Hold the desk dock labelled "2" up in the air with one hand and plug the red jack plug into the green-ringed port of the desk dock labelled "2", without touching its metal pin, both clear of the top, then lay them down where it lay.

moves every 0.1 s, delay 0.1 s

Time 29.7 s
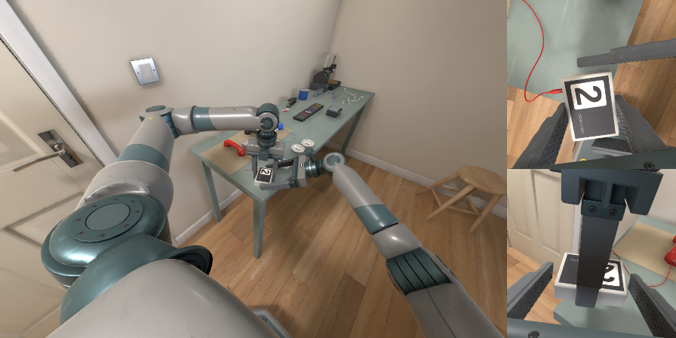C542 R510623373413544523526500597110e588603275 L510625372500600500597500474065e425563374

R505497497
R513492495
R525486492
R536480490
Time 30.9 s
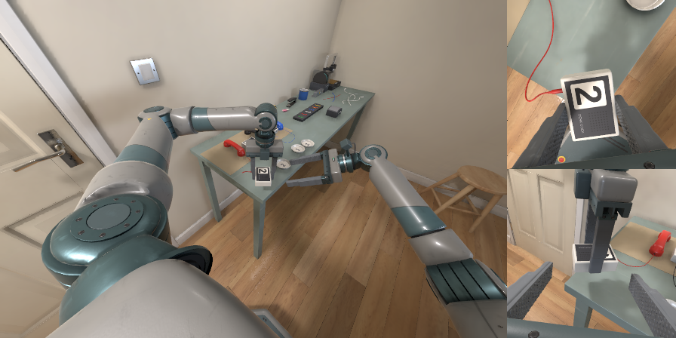C542 R533611367413544523526500597110e603598269 L509625374500600500600500501065e424564374

L494500507500475500500
L493500507500475500500e497496499
Re501496502 L492500508500475500500e495497499
L491500509500475500500
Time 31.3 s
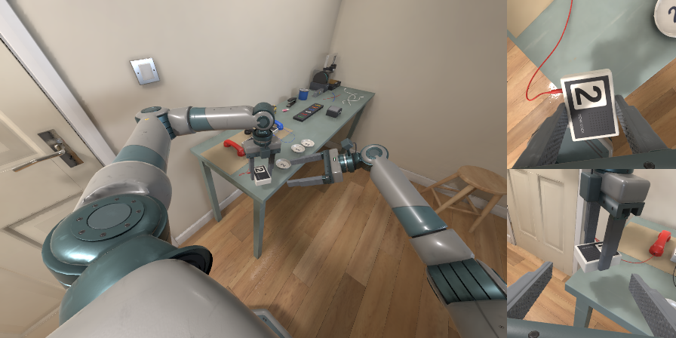C542 R533611367413544523526500597110e603598268 L507626377500600500596500529065e422563373

L490500510500475500500
L489500511500475500500
L485500514501475500500
L480500519501475500500
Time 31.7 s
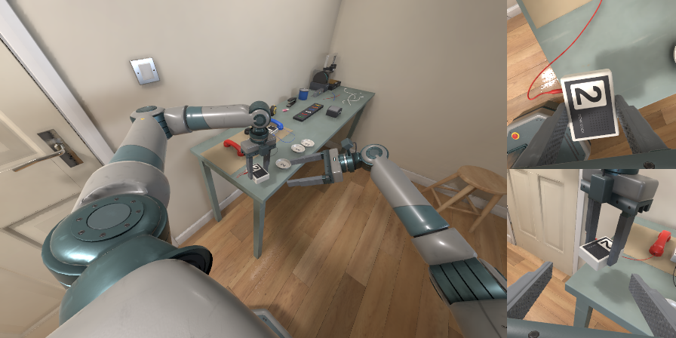C542 R533611367413544523526500597110e604597268 L503626380500600500584500554065e419563372

L474500525501475500500
L467500531500474500500
L461500535500474500500
L457500539500474500500
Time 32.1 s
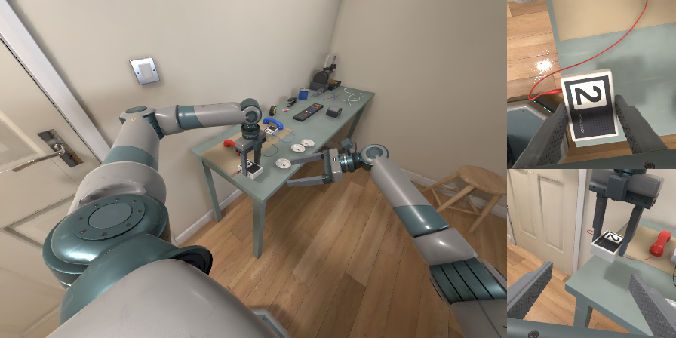C542 R534611367413544523526500597110e604597268 L495627389500600500565500576065e413562370

L455501541500475500500
L456504541501476501500
L462510535501480501500
L473517524501486501500
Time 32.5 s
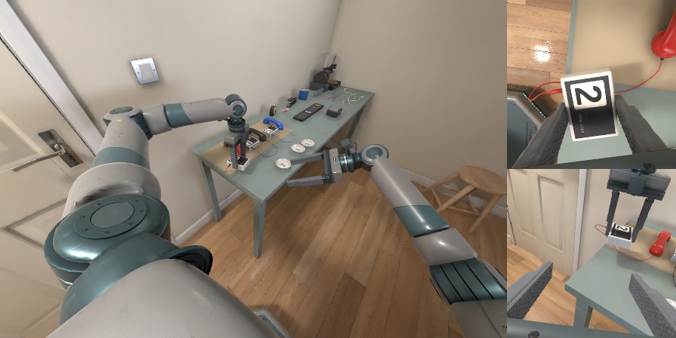C542 R534611367413544523526500597110e604597268 L481628403500600499542501591065e405561366

L484518513501492500500
hold
hold
L500500499
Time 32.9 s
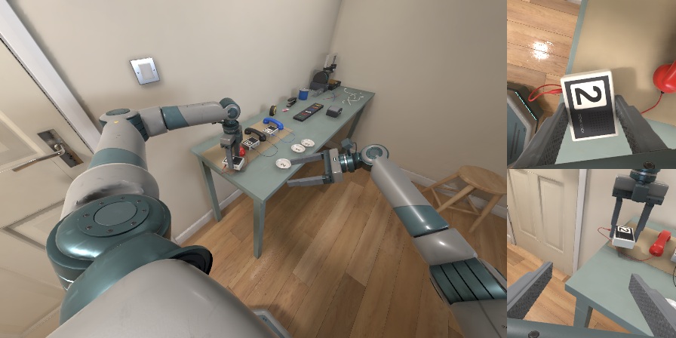C542 R534611367413544523526500597110e604597268 L476634407500600500533500594065e403562364

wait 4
R500499499
hold
hold
hold
L500504500e505499503
L499511502500500501500
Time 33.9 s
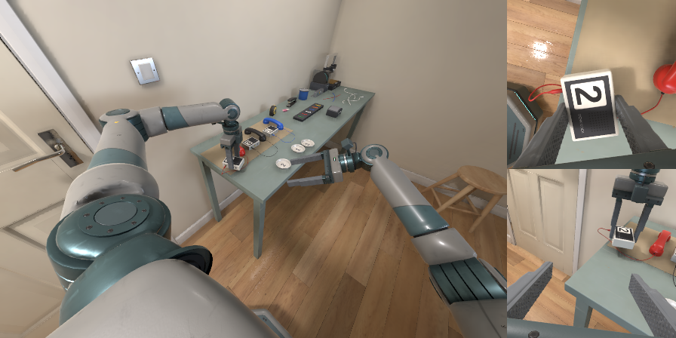C542 R534611367413544523526500597110e604597268 L476634408500600500533500594065e403562364

L499515502
L499516501
L499513500
L499509500
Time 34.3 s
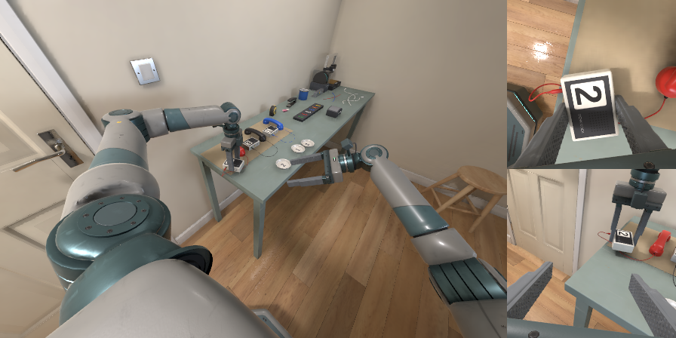C542 R534611367413544523526500597110e604597268 L476639408499600500533501594065e404562365

hold
R500499498 L500501499500500500516
hold
hold
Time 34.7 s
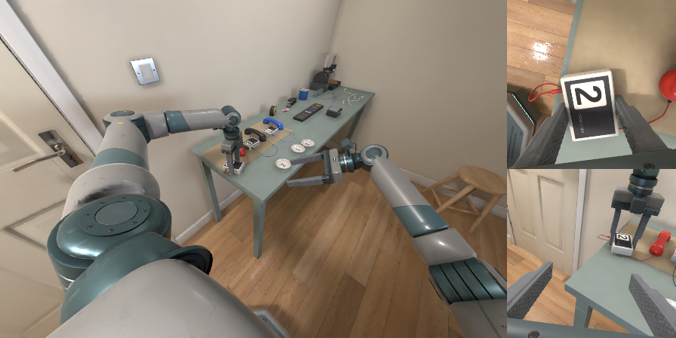C542 R534611367413544523526500597110e604597268 L476641409499600500533501594070e404563365

hold
L500497499
L500489499
L500478499
L500463499
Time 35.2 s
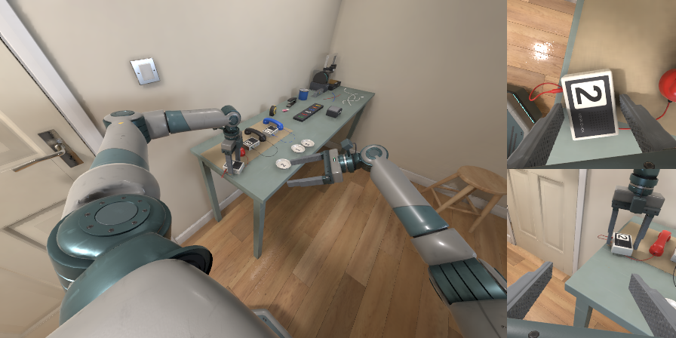C542 R534612367413544523526500597110e604597268 L476641409499600499533501594081e404563365

L500452498
L500446498
L500445498
L500452499
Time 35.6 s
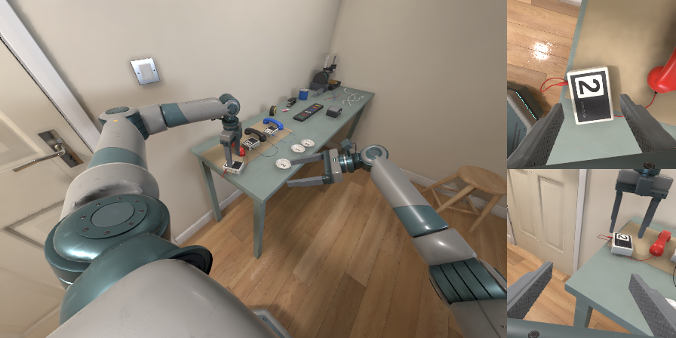C542 R534612367413544523526500597110e604597268 L476628409499600500533500594081e403560365

L500462499
L500476499
hold
hold
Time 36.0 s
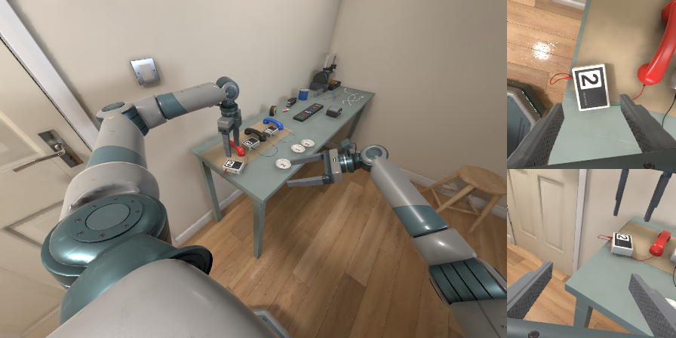C542 R534612367413544523526500597110e604597268 L476615409499600500533501594081e403557365

hold
hold
hold
hold
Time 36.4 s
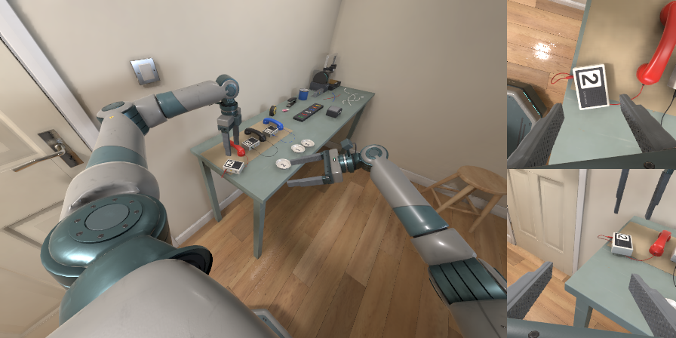C542 R534612367413544523526500597110e604597268 L476614409499600500533501594081e404557365

hold
hold
hold
hold
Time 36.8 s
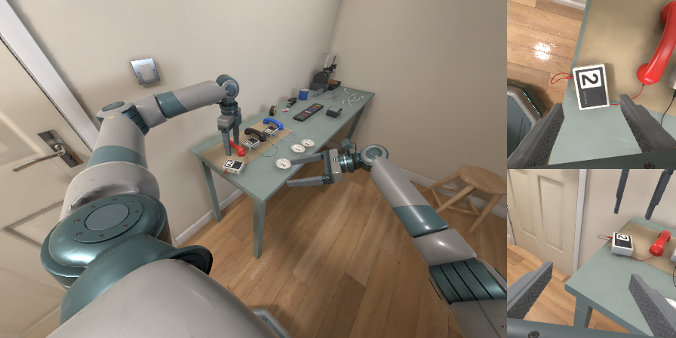C542 R534612367413544523526500597110e604597268 L476614409499600500533501594081e404557365

hold
hold
hold
hold
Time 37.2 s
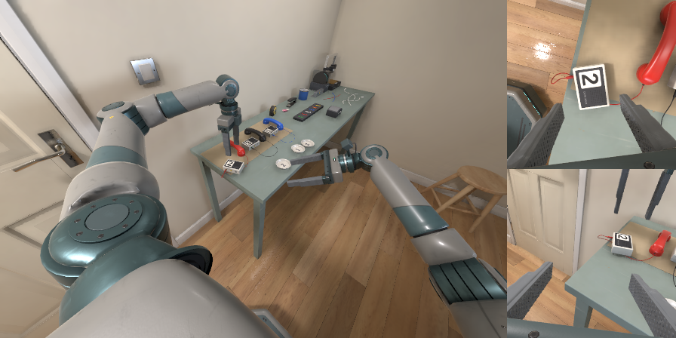C542 R534612367413544523526500597110e604597268 L476614409499600500533501594081e404557365

done
